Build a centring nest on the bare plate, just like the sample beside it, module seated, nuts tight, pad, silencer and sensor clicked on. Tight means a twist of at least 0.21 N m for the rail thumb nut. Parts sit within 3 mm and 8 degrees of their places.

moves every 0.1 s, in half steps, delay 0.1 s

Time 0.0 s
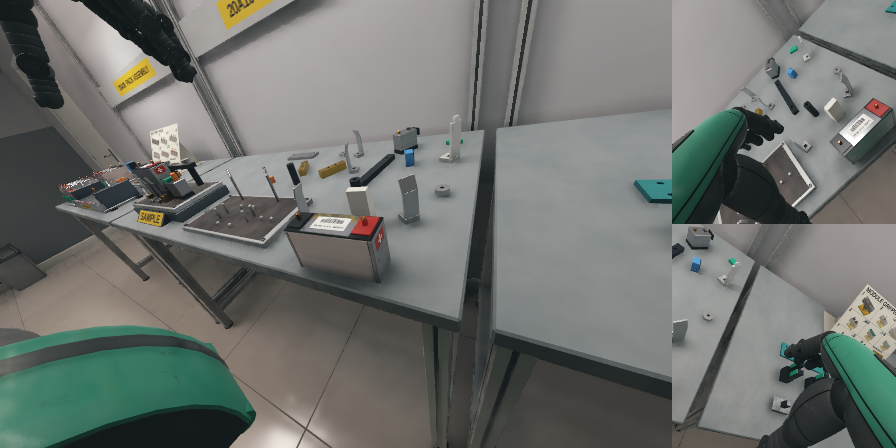C533 R533488284500600501566500575096t515488623i521606624m504606625r487607622l472604602e569485215 L449490315500600499434499425096t515512623i521394624m504394625r487393622l472396602e388510278 E544518

hold
R498494498 L498494498
R496482496e496484494 L496484496e498488504
R496468494502500498500e494466490 L496470494502500498500e494476506
R494454494e492454486 L496456494e490460502
R496450494e490450486 L496450494e492448498
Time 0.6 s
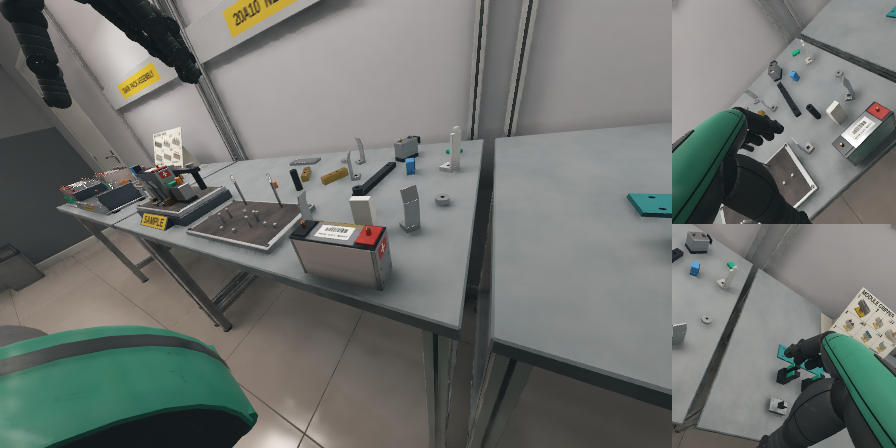C533 R533488285501600501567499575096t515488623i521606624m504606625r487607622l472604602e568485214 L450490316500600500434500425096t515512623i521394624m504394625r487393622l472396602e389511280 E544518

R498446498e486448486 L498446498e494442494
R502454500e490452488 L500452502e492448494
R502460502e494456488 L502460502e490452496
R500460502e494454488 L502460500e490454496
R500458500e492454488 L500458500e490452496
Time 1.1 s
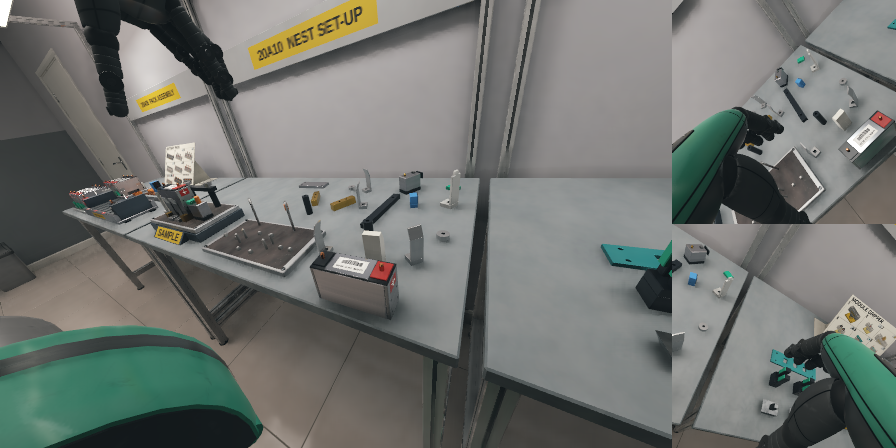C529 R540492291501600501568498574096t515488623i521606624m504606625r487607622l472604602e571489217 L457494323501600500432501426096t515512623i521394624m504394625r487393622l472396602e394514287 E544518

R500458500e494456488 L500458500e492454496
R502460500e494456490 L502460500e492454496
R502460502e492456490 L502458502e492452494
R502462502e494458490 L502460502e492452494
R502460502e492458490 L502460500e492452494
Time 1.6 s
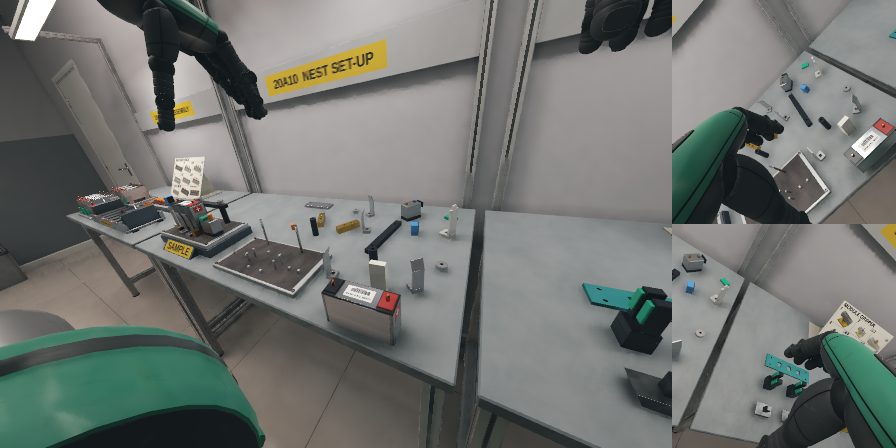C526 R546496297501600501568498573096t515488623i521606624m504606625r487607622l472604602e574492220 L463498329501600500432500427096t515512623i521394624m504394625r487393622l472396602e397516292 E544518

R502462500e494458490 L502462502500500500500e494454496
R502462500500500502500e494460492 L502462502e494454496
R504468502e496462494 L502466502e494458498
R504476504e498466494 L502474502500500500500e494468504
R502490504e500480496 L504488504e498482506
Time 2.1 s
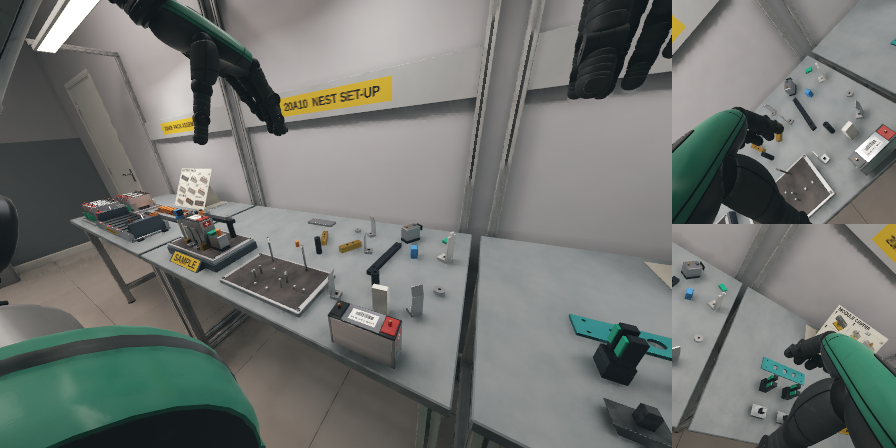C524 R551500302500600501569499573096t515488623i521606624m504606625r487607622l472604602e577495222 L469502335500600500431500427096t515512623i521394624m504394625r487393622l472396602e400517296 E544518

R502498502 Le500496504
L502502502
R502498500500500500500
hold
R498496498
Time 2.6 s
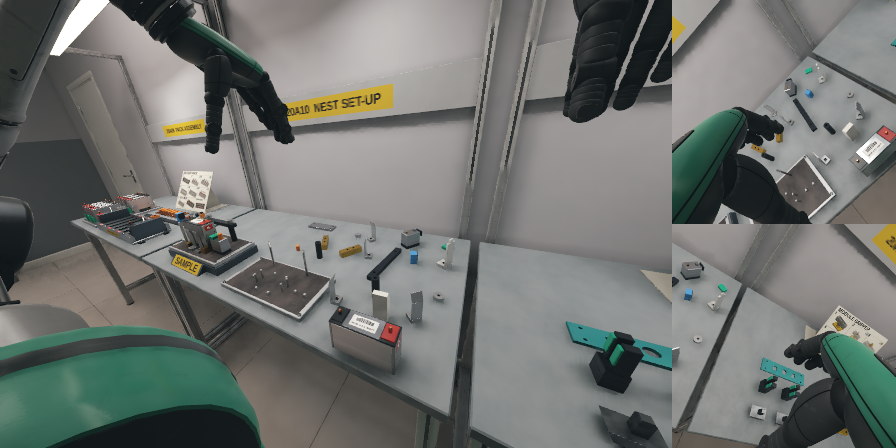C524 R552502303500600501569499573096t515488623i521606624m504606625r487607622l472604602e578495222 L470504336500600500431500427096t515512623i521394624m504394625r487393622l472396602e400518298 E544518

E490506
E466521
E433542
E401561
E382572
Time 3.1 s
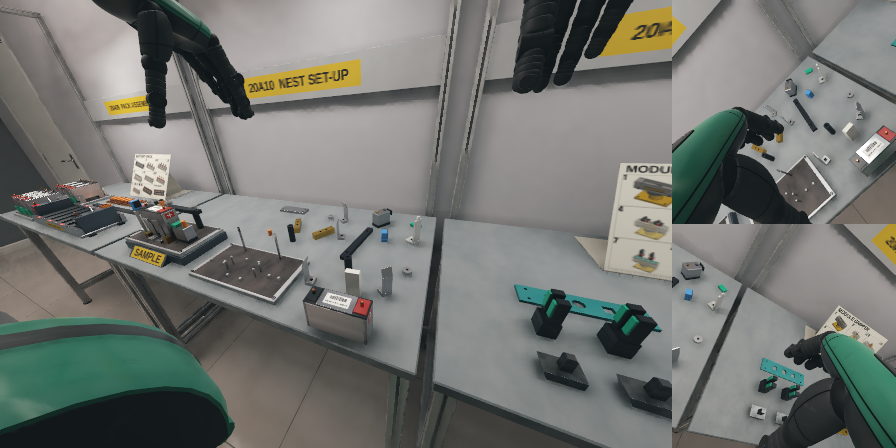C531 R539499311500600501555499583096t515488623i521606624m504606625r487607622l472604602e577492235 L452501330500600500445500417096t515512623i521394624m504394625r487393622l472396602e390515281 E534524

E379574
E395565
L500498500498500501500 E426546
hold
hold
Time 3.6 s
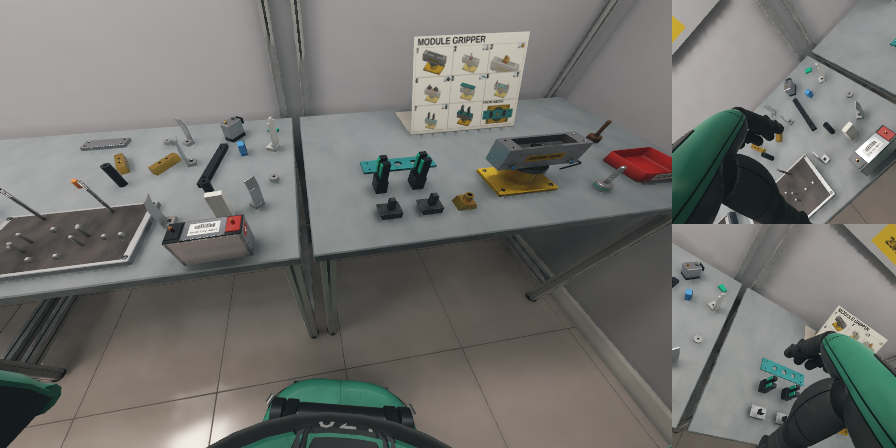C551 R488490321500600501504499600096t515488623i521606624m504606625r487607622l472604602e561483277 L405492292501600499496499400096t515512623i521394624m504394625r487393622l472396602e377506218 E502543

hold
hold
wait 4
R496502498498500504500
R490506497495498510500
R486510495491498517500
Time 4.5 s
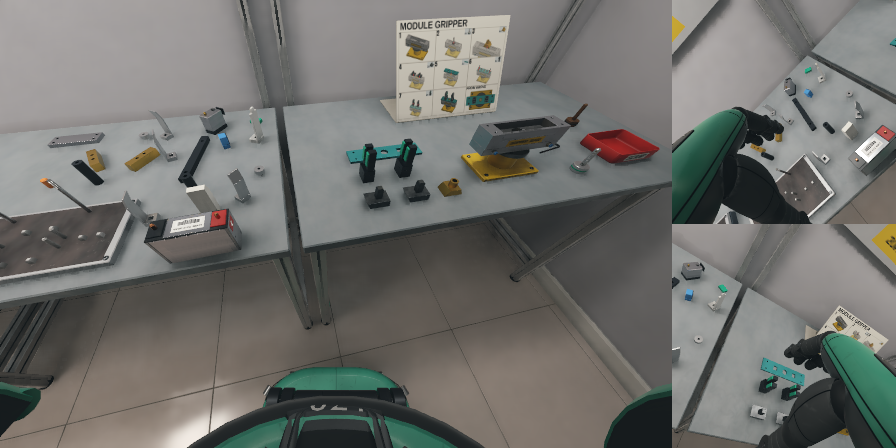C553 R485490321499600501500499600096t515488623i521606624m504606625r487607622l472604602e559483280 L402492289501600499500499400096t515512623i521394624m504394625r487393622l472396602e378505214 E500545

R480512493485498525500e514510507
R473514489481498531500e520512507
R467512484476498539500e524516509
R463510480470500545500e529524513
R463504474462502552500e533528514
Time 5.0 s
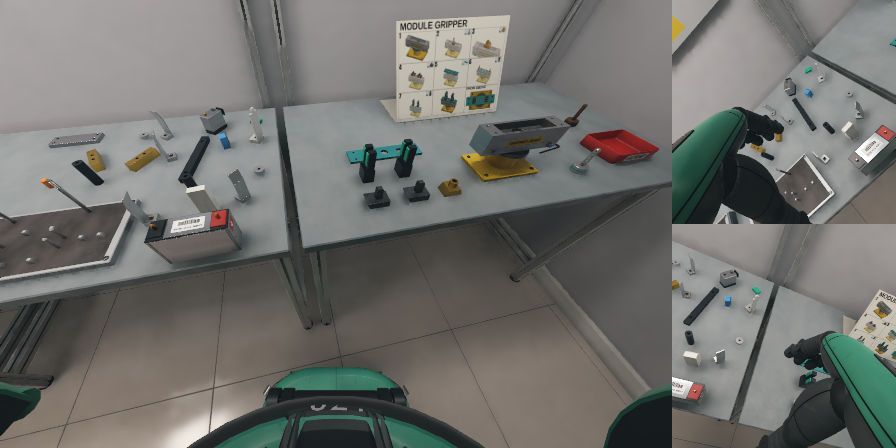C553 R477494318475595484496515599096t515488623i521606624m504606625r487607622l472604602e563487282 L402492289501600499500499400096t515512623i521394624m504394625r487393622l472396602e378506214 E500545

R462492468455504558500e537532514
R464480464445508563500e539536514
R470466463435512565500e541540514
R480448467425514568500e547546512
R495432474415516568500e549550510
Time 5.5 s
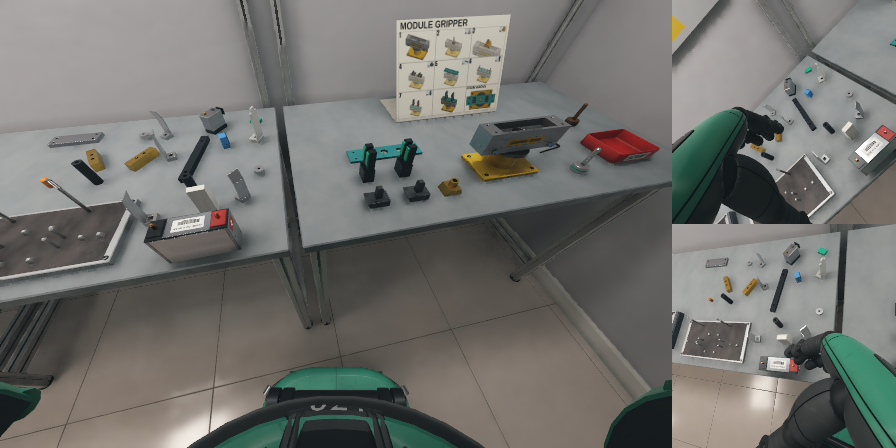C553 R466489307432553450483555582096t515488623i521606624m504606625r487607622l472604602e573495286 L402492289501600499500499400096t515512623i521394624m504394625r487393622l472396602e378505214 E500545

R509420488405518569500e552554505
R528410507395518567500e552554501
R549408528385516566500e550558500
R567416551377512562500e550560494
R584430576369508560500e550560490
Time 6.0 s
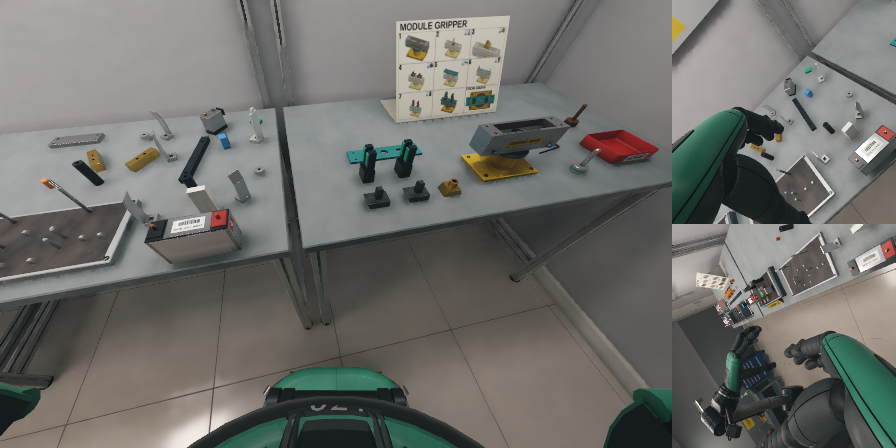C553 R470464307419457460448584516096t515488623i521606624m504606625r487607622l472604602e586509288 L402492289501600499500499400096t515512623i521394624m504394625r487393622l472396602e378506214 E500545

R601450599363506561500e551562484
R612478617359504561500e551560478
R618514628355502561500e551560472
R621550632355502563500e545554470
R616586627359504563500
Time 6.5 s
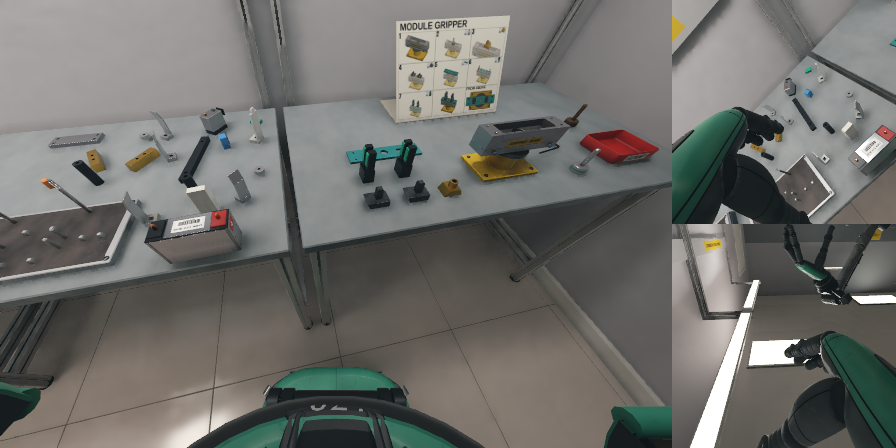C553 R497453339453431554418513444096t515488623i521606624m504606625r487607622l472604602e600524283 L402492289501600499500499400096t515512623i521394624m504394625r487393622l472396602e378506214 E500545

R607612611365506561500
R598632589373512556500 L500500498
R587642564382516550500e527532469
R578644540392520543500e523528473
R571640519402524535500e519518475
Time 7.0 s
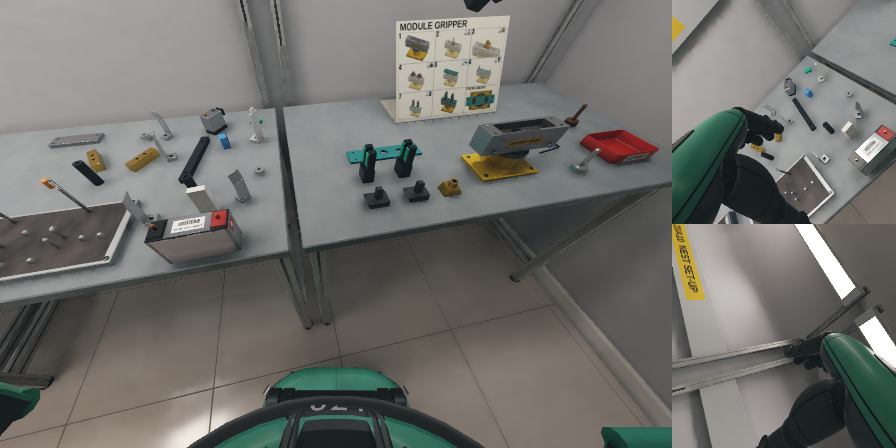C553 R525487369475518595434425497096t515488623i521606624m504606625r487607622l472604602e610534275 L402492289501600499500499400096t515512623i521394624m504394625r487393622l472396602e378506214 E500545

R564632501411526526500e517512477
R559616487421526520500e513506481
R555604477431526513500e509504486
R551588470438526507500e506502490
R548574464444524501500e504500494
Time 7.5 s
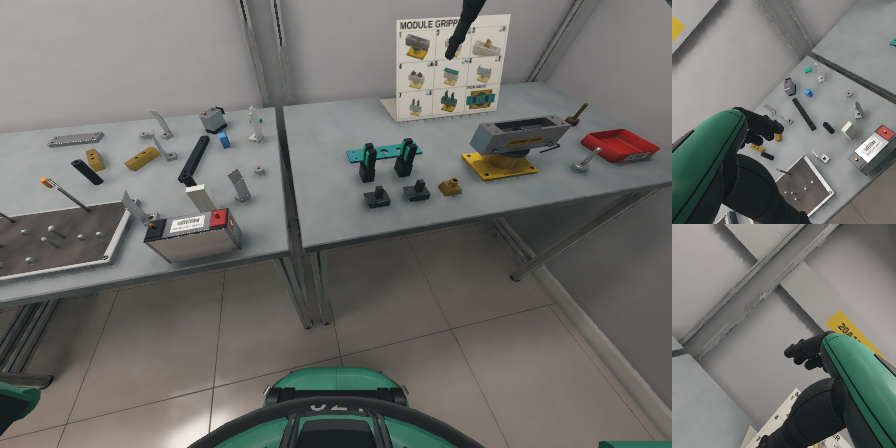C553 R542523368483579559458440568096t515488623i521606624m504606625r487607622l472604602e614537269 L402492289501600499500499400096t515512623i521394624m504394625r487393622l472396602e378505214 E500545

R546564462450522496500e504500496
R542550462458518496500e502498498
R536540464462516494500e500498500
R532532466468516494500e498496502
R529524469472512493500e500498500
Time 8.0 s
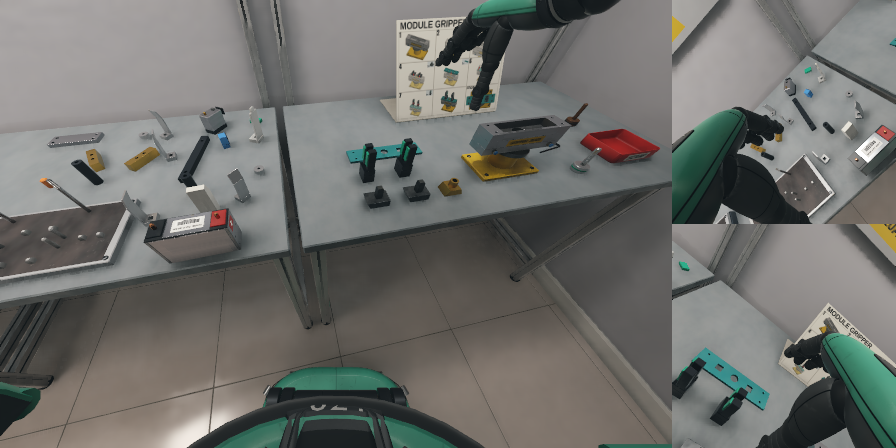C553 R555541357493597521473478594096t515488623i521606624m504606625r487607622l472604602e616538267 L402492289501600499500499400096t515512623i521394624m504394625r487393622l472396602e378506214 E500545

R525518471476510495500e500498500
R519514477482508495500e500498500
R515510483488506495500e500500500
R509506488492504496500
R504502494494502498500
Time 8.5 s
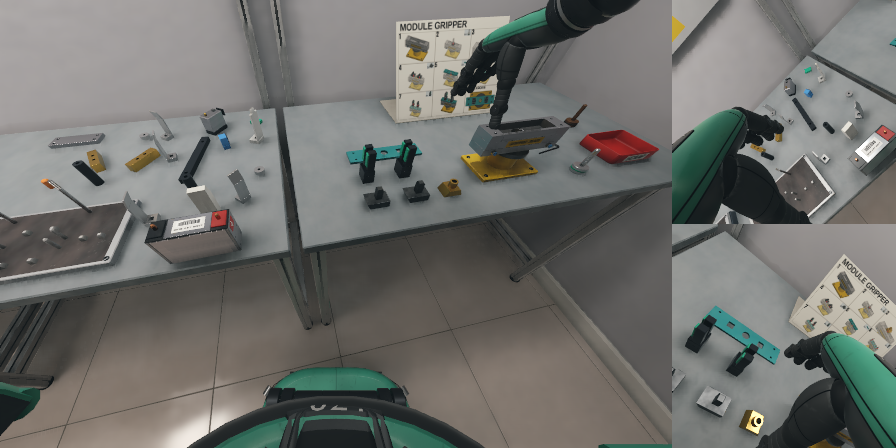C553 R562546350500600502482498598096t515488623i521606624m504606625r487607622l472604602e616538267 L402492289501600499500499400096t515512623i521394624m504394625r487393622l472396602e378506214 E500545

hold
hold
hold
L498502502
L490510510500498498500
L481522521500496494500
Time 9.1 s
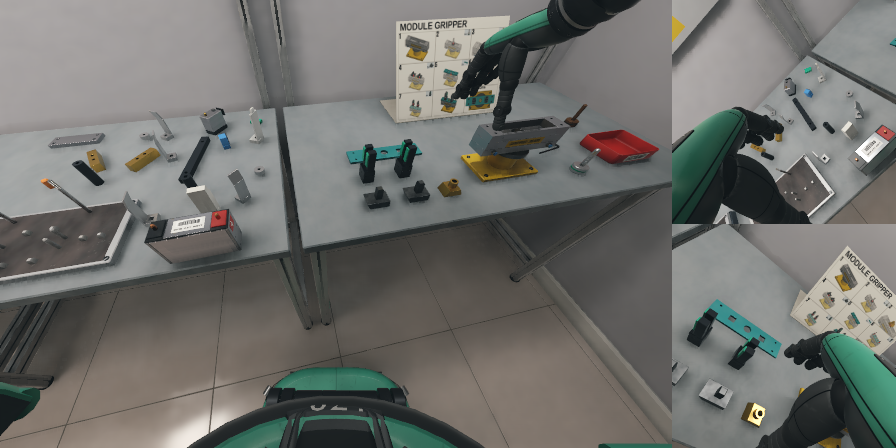C553 R563547349500600500483500599096t515488623i521606624m504606625r487607622l472604602e616537267 L402492289501600499500499400096t515512623i521394624m504394625r487393622l472396602e378506214 E500545

L472536535500494490500e487536519
L468552550499492488500e485544523
L471566561499492486500e484554535
L479578573497494486500e484562547
L496588584495498488500e489566561
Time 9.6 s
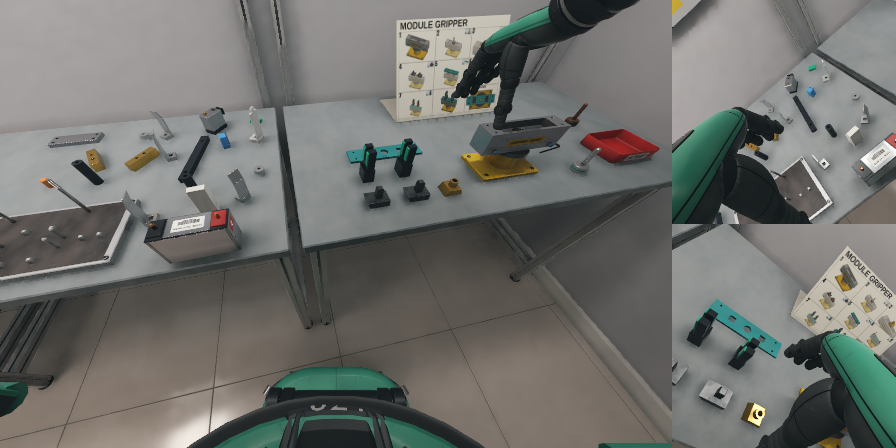C553 R563546349500600500483500599096t515488623i521606624m504606625r487607622l472604602e616537267 L395504300510599500505499400096t515512623i521394624m504394625r487393622l472396602e374516220 E500545

L517594593498502492500e497562572
Re500504500 L541596598498504494500e504560576
L565590599498508498500e512552584
L587580594500512504500e522540589
L600572585500514510500e528530585
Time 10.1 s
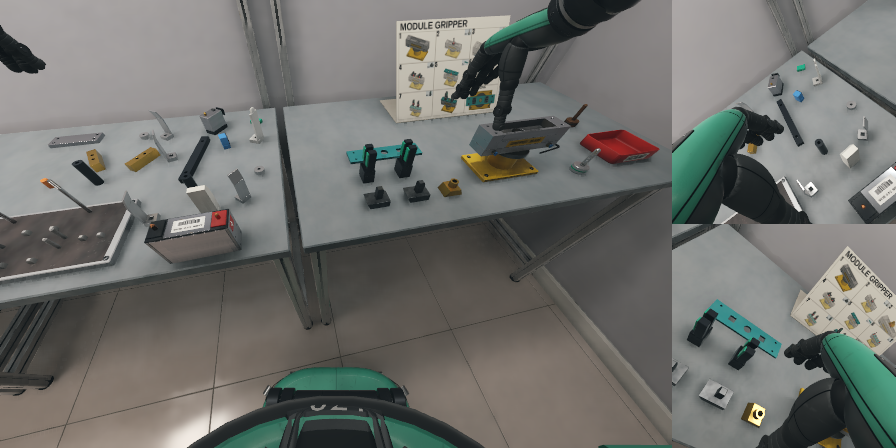C553 R563547349500600500483500599096t515488623i521606624m504606625r487607622l472604602e616538267 L402529325518598496502495400096t515512623i521394624m504394625r487393622l472396602e373533240 E500545

L608560575505516512500e532518579
L607548561507516514500e536512572
L598540545507514514500e535508562
L586528534507514512500e530500549
L569520523506512510500e524498537
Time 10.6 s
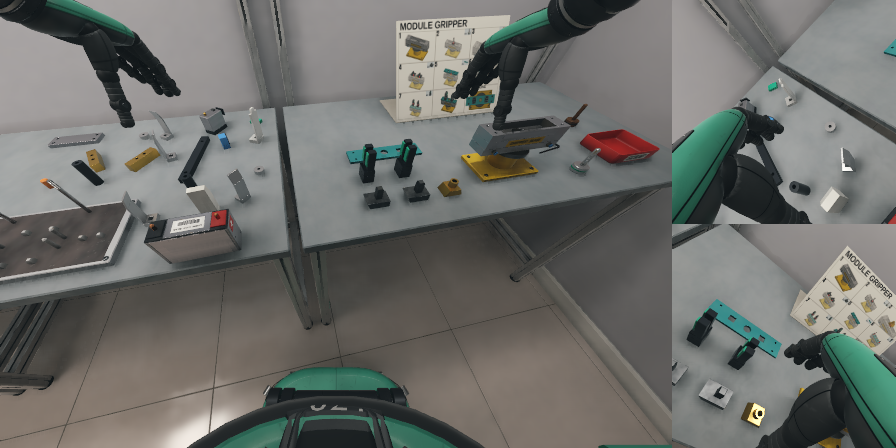C553 R563547349500600500483500599096t515488623i521606624m504606625r487607622l472604602e615538267 L428544345506600496488496401096t515512623i521394624m504394625r487393622l472396602e381538261 E500545

L547512514506508508500e517498525
L524506507504504504500e509500512
hold
L500500500
hold
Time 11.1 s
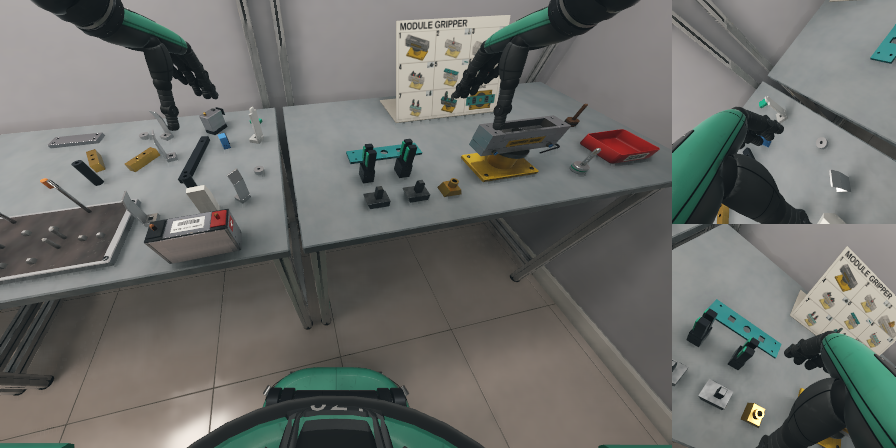C553 R563547349500600500483500599096t515488623i521606624m504606625r487607622l472604602e615538267 L439548349500600499482499402096t515512623i521394624m504394625r487393622l472396602e385538268 E500545

hold
B500501500
B502505501
B505512503
L496502500500500500500 B507520505
B510528507
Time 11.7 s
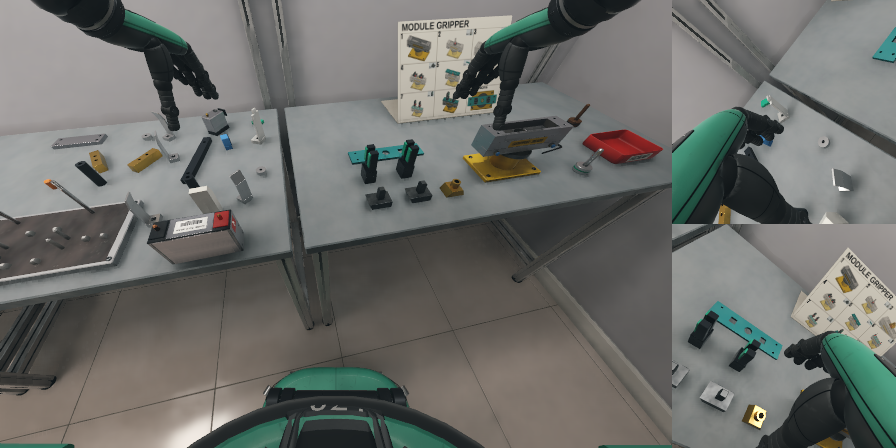C552 R562547349500600500483500599096t515488623i521606624m504606625r487607622l472604602e614538268 L438547349500600499482499402096t515512623i521394624m504394625r487393622l472396602e384538268 E500545

B512536508
L494500502 B515542510
B517548511
B518553513
B519558514
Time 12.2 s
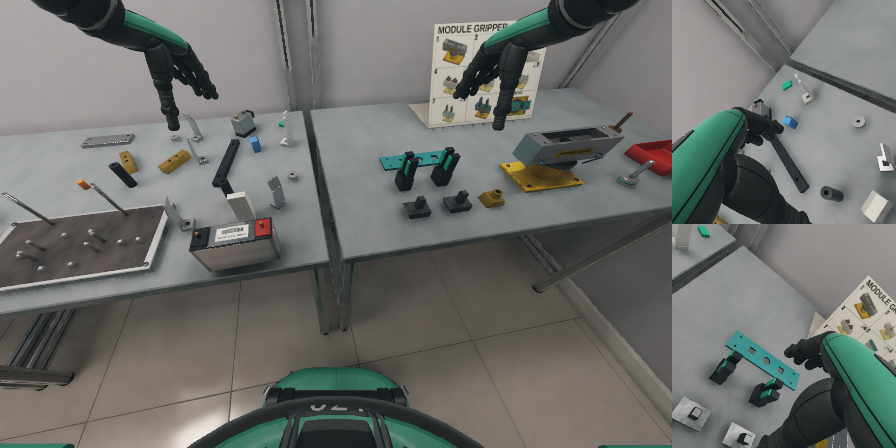C553 R562547349500600500483500599096t515488623i521606624m504606625r487607622l472604602e615538268 L438547349500600499482499402096t515512623i521394624m504394625r487393622l472396602e384538268 E500545

B521561514
B523564515
B523566516
B523567516
B523567515
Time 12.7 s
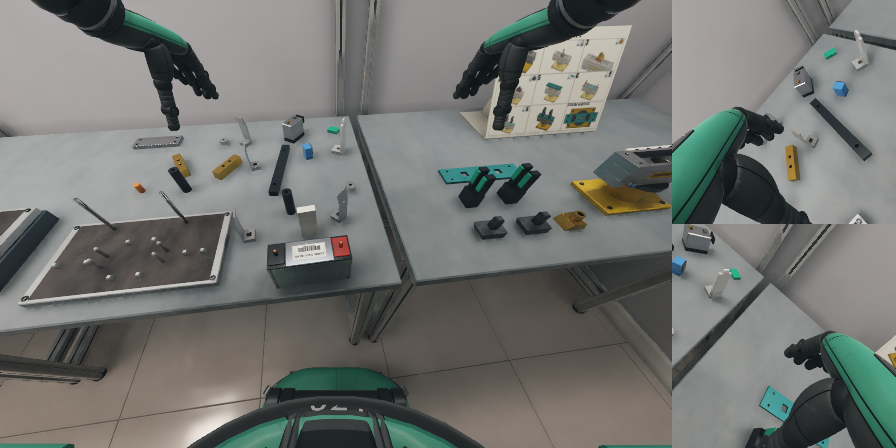C553 R563547349500600500483500599096t515488623i521606624m504606625r487607622l472604602e615538267 L439548349500600499482499402096t515512623i521394624m504394625r487393622l472396602e385538268 E500545

B523566515
B522563515
B520560515
B519557513
B518552512
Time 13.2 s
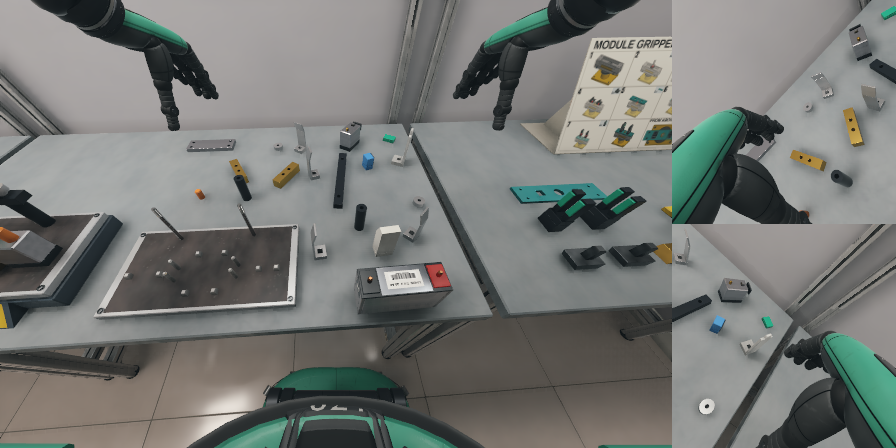C553 R563547349501600500483501599096t515488623i521606624m504606625r487607622l472604602e616538267 L439548349500600499482499402096t515512623i521394624m504394625r487393622l472396602e385538267 E500545

B516546511
B514539510
B512533508
B509525506
B506518504
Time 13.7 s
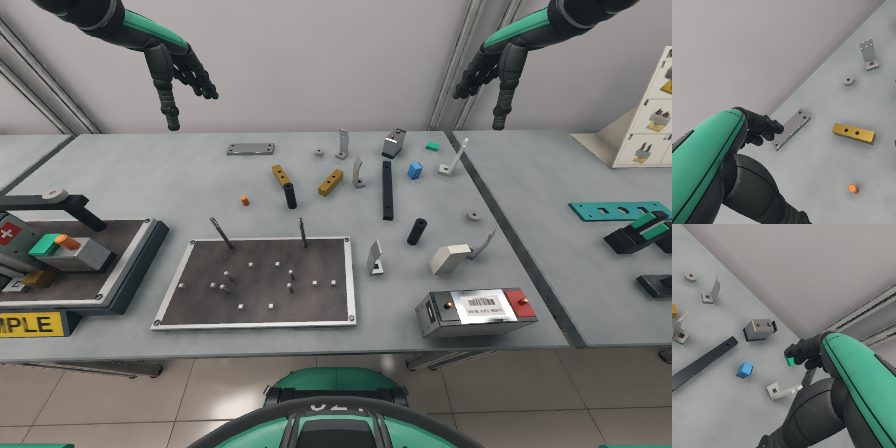C553 R563547349501600500483501599096t515488623i521606624m504606625r487607622l472604602e616538267 L439548349500600499482499402096t515512623i521394624m504394625r487393622l472396602e385538267 E500545

B503510502
hold
hold
hold
hold
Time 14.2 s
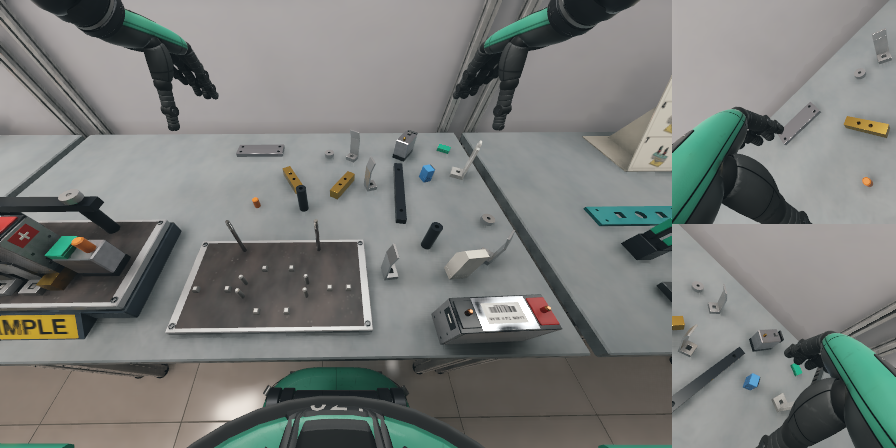C553 R563547349501600500483500599096t515488623i521606624m504606625r487607622l472604602e616538268 L439548349500600499482499402096t515512623i521394624m504394625r487393622l472396602e385538268 E500545

hold
hold
hold
hold
hold
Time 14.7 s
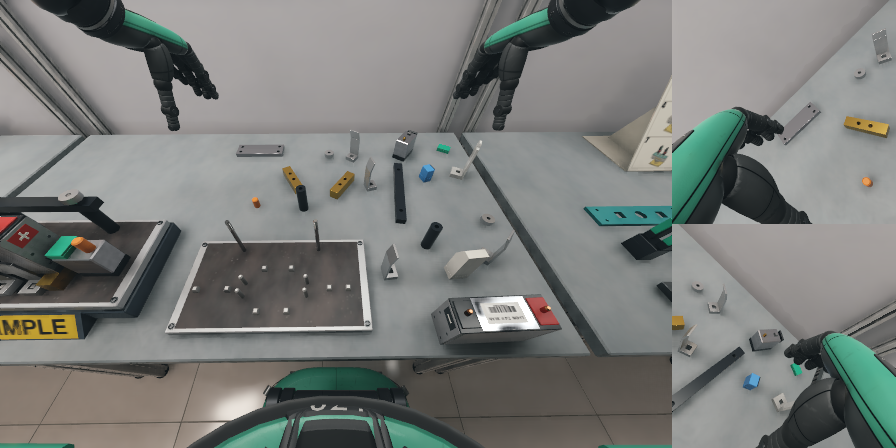C553 R563547349500600500483500599096t515488623i521606624m504606625r487607622l472604602e616538267 L439548349500600499482499402096t515512623i521394624m504394625r487393622l472396602e385538268 E500545

Li501500500r500507501l500501501
Li502500500m501500500r500533498l502518507
Lm502500500r502561474l505549500
Li502500500r502554453l507562474
Lr504530452l505542454
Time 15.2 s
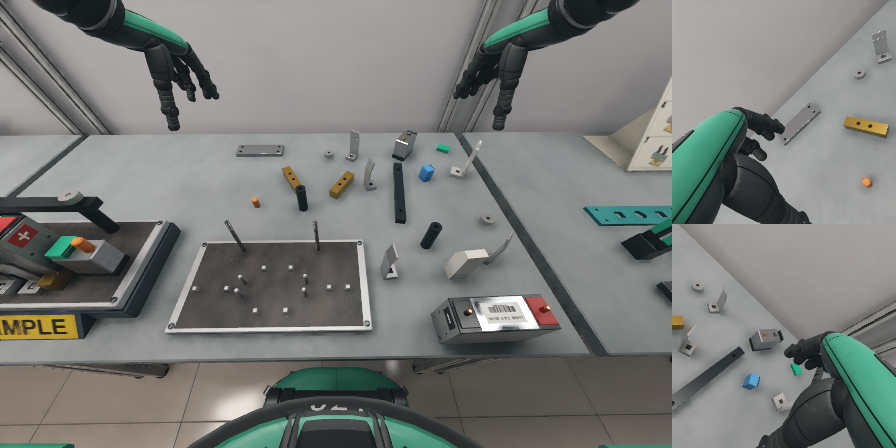C553 R563547349500600500483500599096t515488623i521606624m504606625r487607622l472604602e615538267 L439548349500600499482499402096t515512623i523395624m505394625r486431617l473419609e385538268 E500545

Lr502507473l503514461
Lr500501492l501501483
Lr500500495l501500494
R508498498 L504506502500504500500t500495501i500508501m500505500r500499496l500500496
R528496491 L514522509500512500500t500490501i500514501m500511500
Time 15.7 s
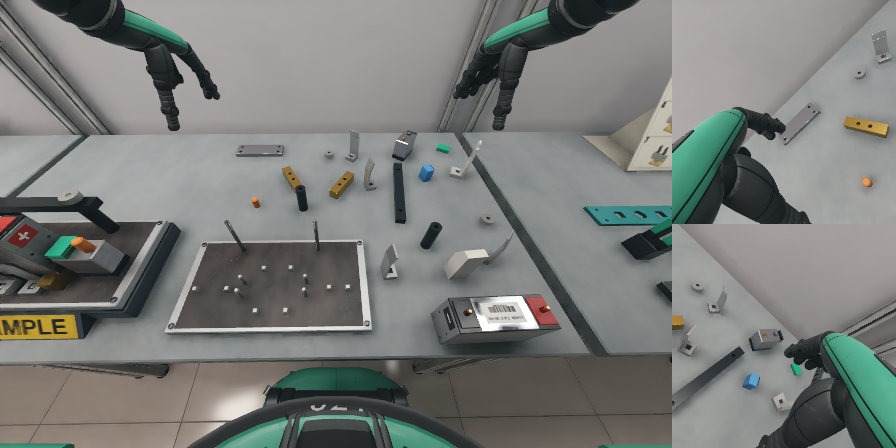C553 R563547349500600500483500599096t515488623i521606624m504606625r487607622l472604602e615538267 L439548349500600499482499402096t515512623i524395624m506394625r490460569l479462563e385538268 E500545

R549494486 L529540517500522500500t500489501i500514500m500512500l500500499
R567492481 L539554522500530500500t500487500i500511500m500512500
R581492476 L547564528500534500500t500487500i500512500m500512500
R591490474 L552574532502540500500t500488500i500513500m500512500
R597488471 L554578533502542500500t500487500i500511500m500512500
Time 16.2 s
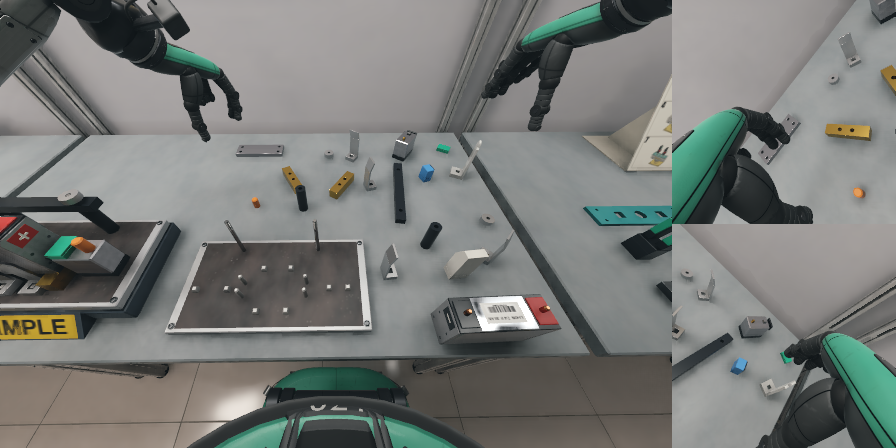C553 R577545346501600500483500598096t515488623i521606624m504606625r487607622l472604602e621537258 L446559354499600498461498408067t515495624i524415625m506411625r490460566l479461560e388543271 E500545

R597488471 L554580533502542498500t500489500i500505500m500511500
R591488472500500502500 L556580533500542498500t500497500i500503500m500505500
R581490474 L556580533500544500500t500498500m500503500
R569492481 L554576533502542500500t500499500i500502500
R553494485 L547568530502536498500t500490498i499506499m500506498r500500498l500500498
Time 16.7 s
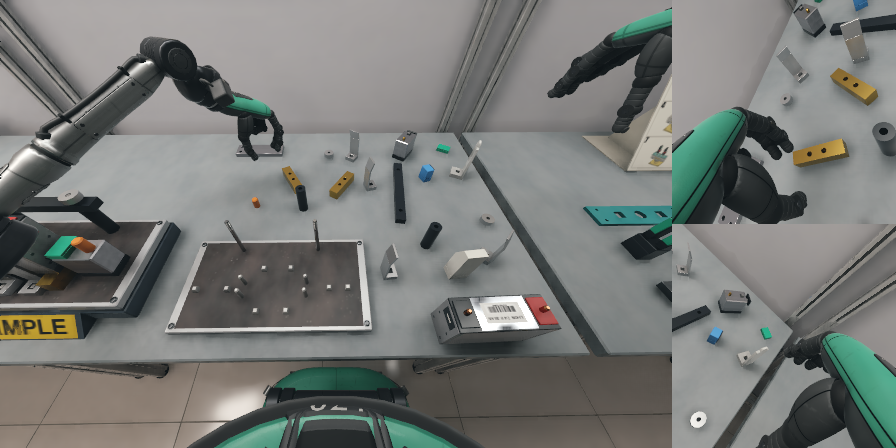C553 R602542339500600500483500598096t515488623i521606624m504606625r487607622l472604602e626534244 L461581364499600498428498431043t515483624i524425625m506424625r490460566l479461560e399552280 E500545

R534494490 L537556524502530498500t500499500i499500500m501500500r499500500l501500500
R514496495 L529542517502522500500t500501500i500498500m501499500e537506518
L519528511502514500500m500498501r500500501l500500501
L508510506
hold
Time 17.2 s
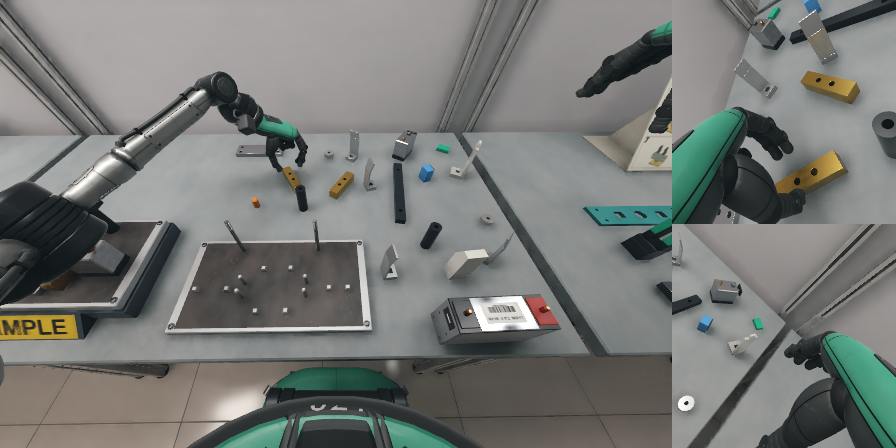C553 R610542338500600500483500598096t515488623i521606624m504606625r487607622l472604602e627533241 L470595370500600499413499451040t515481624i523426625m507426625r490460566l479461560e411555287 E500545

L500498500500500500500
hold
hold
hold
hold
L498498498
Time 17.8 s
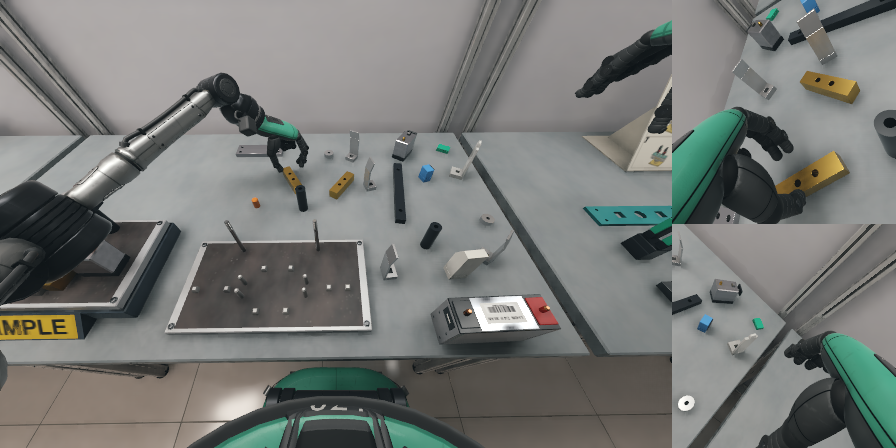C553 R610542338500600499483501598096t515488623i521606624m504606625r487607622l472604602e627533241 L471595371500600499412500452040t515481624i524426625m506426625r490460566l479461560e412556287 E500545

hold
L498498500
hold
hold
L502518494500502500500
L502536490
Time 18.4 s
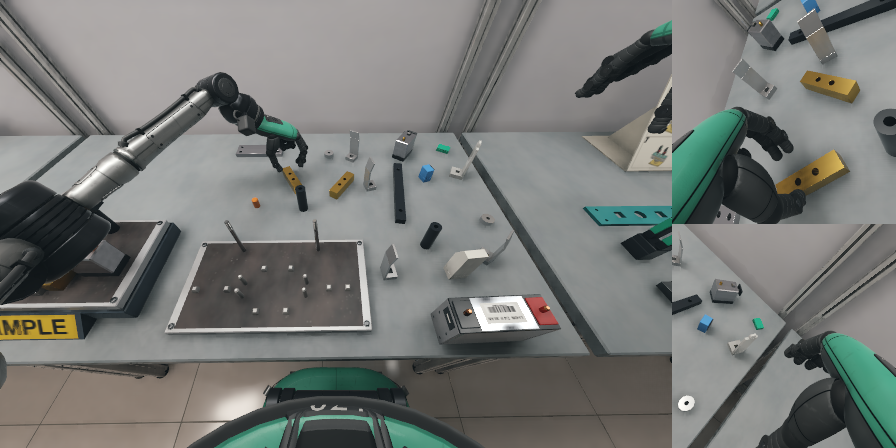C553 R610542338500600499483500598096t515488623i521606624m504606625r487607622l472604602e627533241 L470595371500600499412500452040t515481624i524426625m506426625r490460566l479461560e411555287 E500545

L500542492500502502500
L498538496
L500522500
L500508500
hold
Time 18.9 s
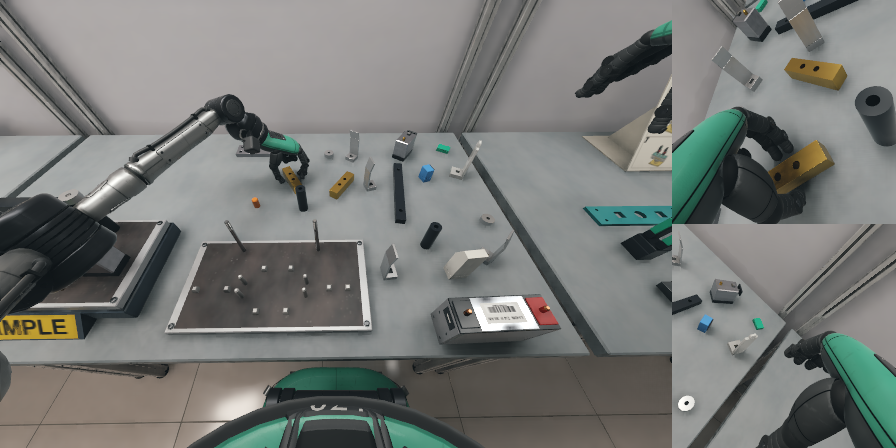C553 R610542338500600499483501598096t515488623i521606624m504606625r487607622l472604602e627533241 L470604369499600499412499453040t515481624i524426625m506426625r490460566l479461560e412559286 E500545

R500500498
Lt500497500i500502500m500503500
Lt500495500i500505500m500505500
Lm500505500
Lt500496500i500504500m500505500
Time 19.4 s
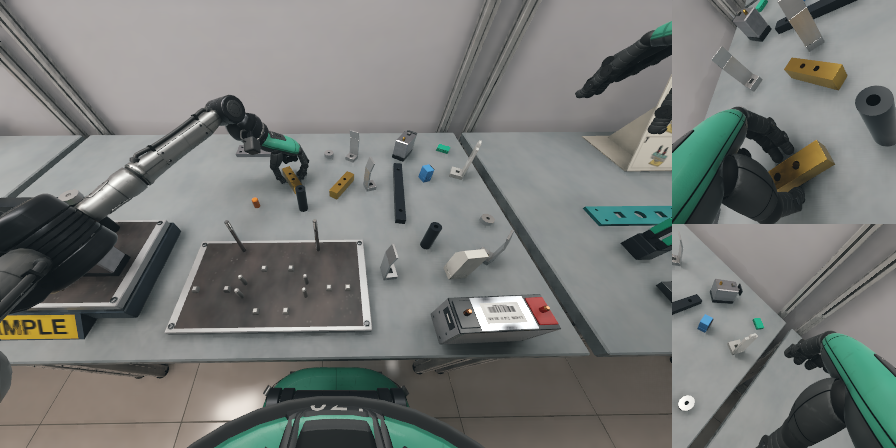C553 R610542338500600499483500598096t515488623i521606624m504606625r487607622l472604602e627533241 L470604369499600500412499453036t515479624i524428625m506428625r490460566l479461560e412559286 E500545

Lt500497500i500504500m500505500
Lt500497500i500504500m500505500
Lt500497500i500504500m500505500
Lt500497500i500504500m500501500
Lt500496500i500505500
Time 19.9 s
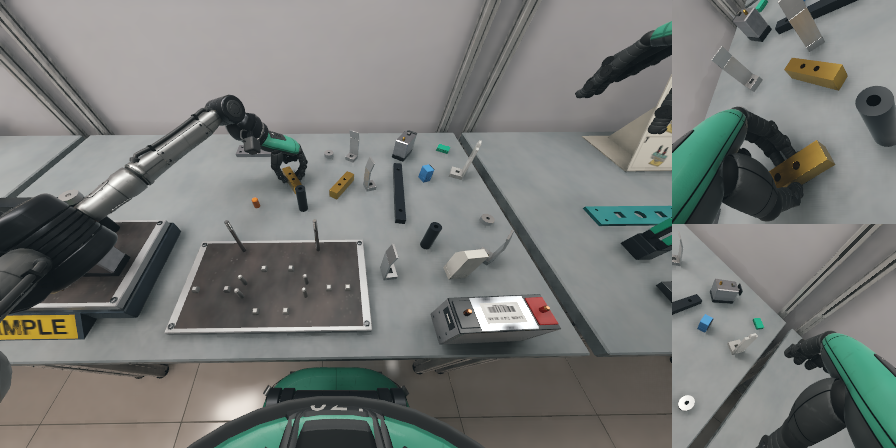C553 R610542338500600499483501598096t515488623i521606624m504606625r487607622l472604602e627533241 L470604369499600500412499453023t515473624i524435625m506435626r490460566l479461560e412559286 E500545

Lt500499500i500501500
Lt500494498i499503499m500506498r500500499l500500499
Lt501486496i499507498m500509497r500500497l501500497
Lt502480493i499511496m500512495
Lt502481494r500500497l501499497
Lt502480494r500500497l501499497
L500498498i498510497m499511496r500500497
Lr500500497l500500498
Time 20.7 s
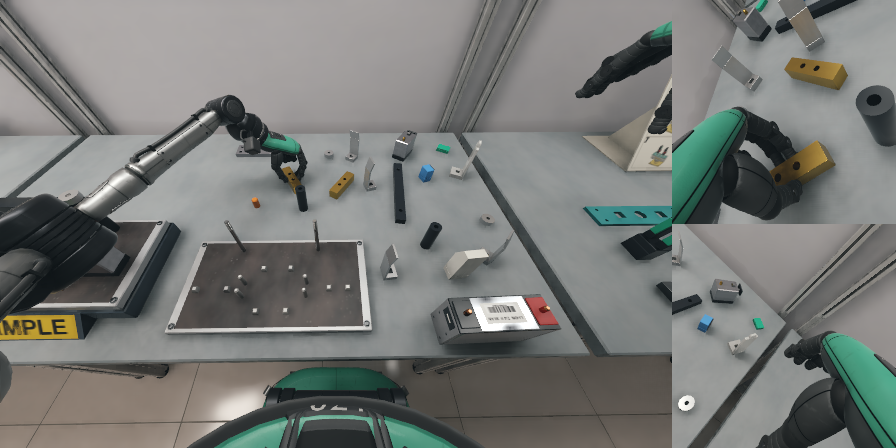C553 R610542338500600499483501598096t515488623i521606624m504606625r487607622l472604602e627533241 L470604369499600500412499453019t516471624i524437625m507437625r490460562l479460555e412559286 E500545

L500496498r500500497l500500498
L500478500
L500458500r500499498l500499498
L502440500
L502434498
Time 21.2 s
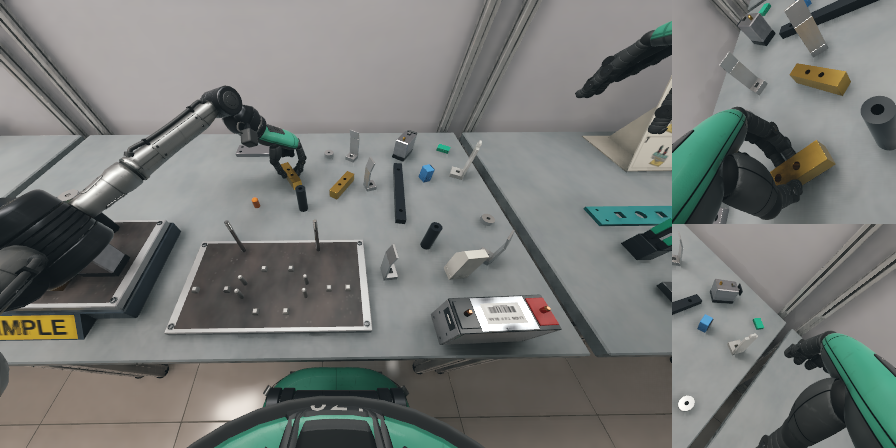C553 R610542337500600499483501598096t515488623i521606624m504606625r487607622l472604602e627532240 L470599369499600499412499453019t516471624i524437625m506437625r490459558l479460552e411558286 E500545

L500438498r499499499l500499499
L500454498
L500474500
Lr500499499
hold
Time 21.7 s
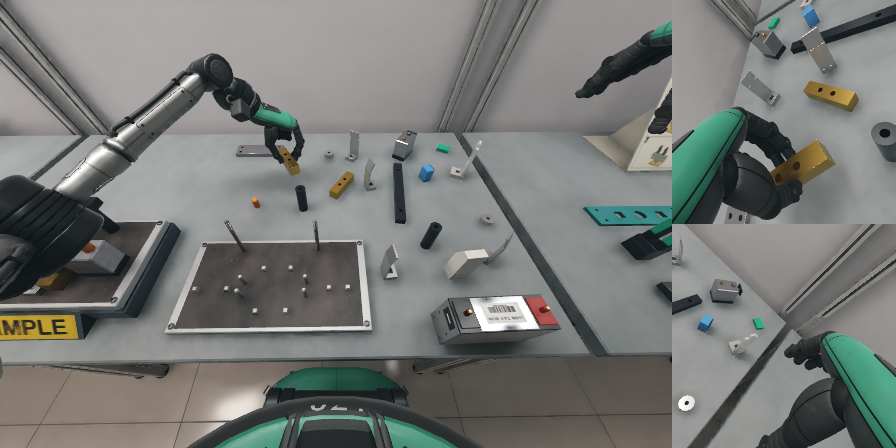C553 R610542338500600499483501598096t515488623i521606624m504606625r487607622l472604602e627533241 L470588369499600500412499453019t516471624i524437625m506437625r490458557l478458551e411554287 E500545

hold
B498503500
B492511501
B484521502
R490492492502500498500 L492492492502500498500 B477528503
B474532504
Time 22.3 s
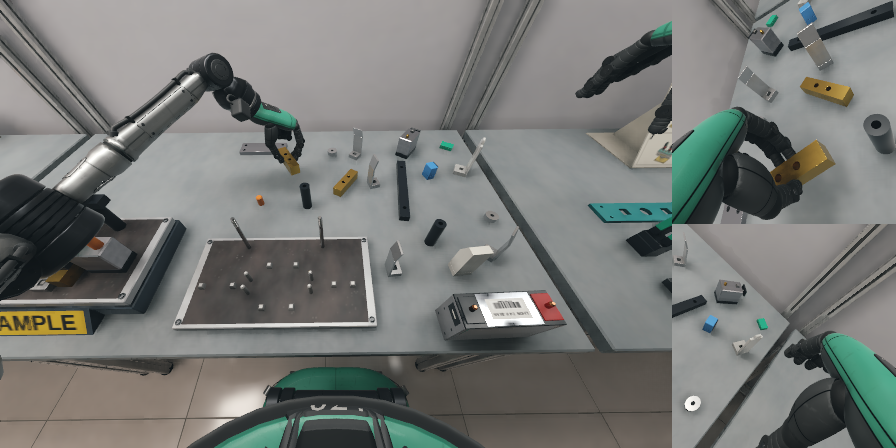C553 R610543337499600499483501598096t515488623i521606624m504606625r487607622l472604602e624532238 L470588369498600499412498453019t516471624i524437625m506437625r490458556l478458551e408553285 E500545

L496494494 B476531504
B481524502
B488514501
hold
R510504504 L508498504
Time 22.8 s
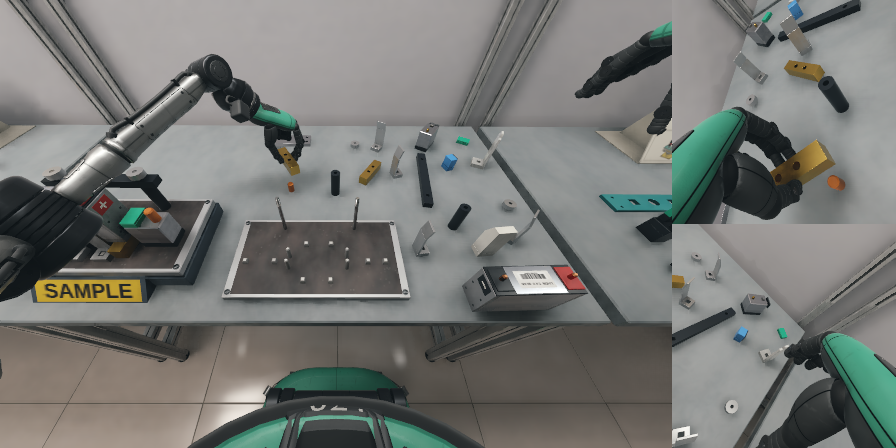C552 R610541338501600500483500598096t515488623i521606624m504606625r487607622l472604602e629533241 L471588369500600500412500453019t516471624i524437625m506437625r490458556l478458551e412554288 E500545

hold
hold
hold
hold
hold
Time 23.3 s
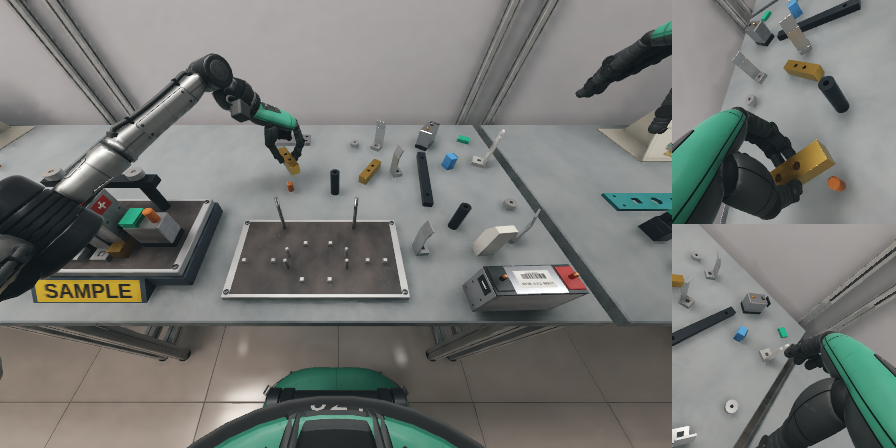C553 R610541338500600500483500598096t515488623i521606624m504606625r487607622l472604602e628532240 L471588369499600500412499453019t516471624i524437625m506437625r490458556l478458551e411554287 E500545

hold
L511496479500504500500
L520494457500510500500
L529492435500514500500
L538490420500518500500
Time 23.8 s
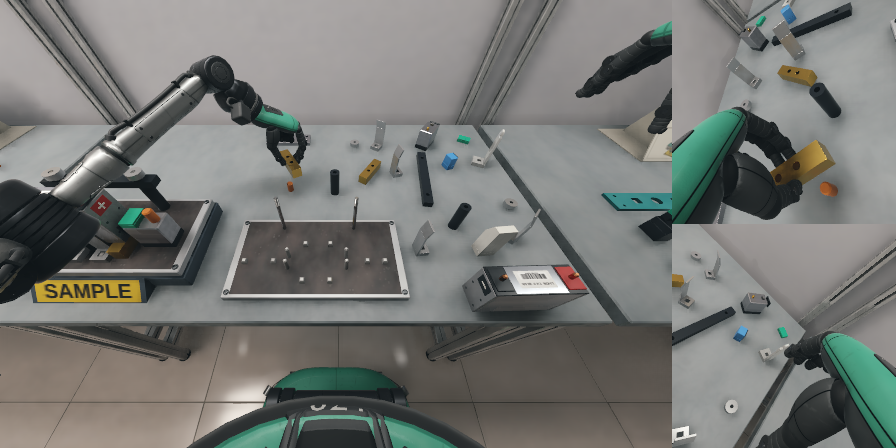C553 R610542338500600500483500598096t515488623i521606624m504606625r487607622l472604602e627532240 L473588365499600500410499456019t516471624i524437625m506437625r490458556l478458551e409555286 E500545

L544490410500520502500
L548490406500520502500
L547492404498522500500
L549492402498524500500e490504492
L549490402500522500500t500480494r500499499e494502494
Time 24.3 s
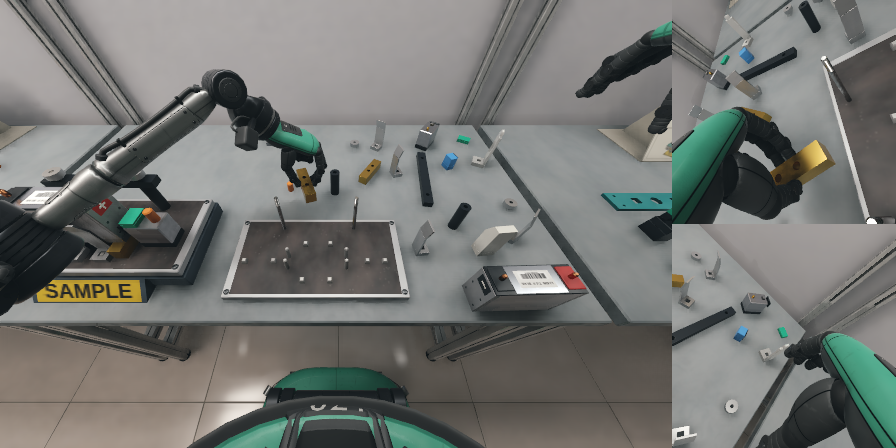C553 R610542338500600500483500598096t515488623i521606624m504606625r487607622l472604602e627532240 L485586342499600501404499473019t516471624i524437625m506437625r490458556l478458551e404558281 E500545

L549490402500522500500e500504498
L549492400498522500500
L547496402498522502500
L544500412498520500500
L536508426498518500500
